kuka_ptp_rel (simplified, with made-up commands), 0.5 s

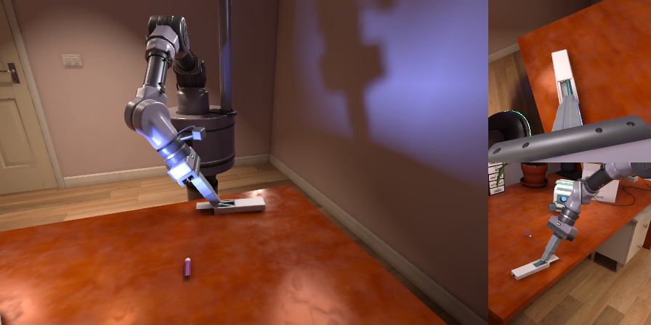R joints -26 63 70 21 68 41, 475 377 783, -28 46 -84, 85 52 0, 0. Torso joints 63. Camera 963 692 1126, -84 -39 -38, -43 90 1

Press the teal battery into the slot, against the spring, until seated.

PTP_REL {A1 -4.81, A2 -2.75, A3 1.16, A4 -10.72, A5 -5.97, A6 14.21}
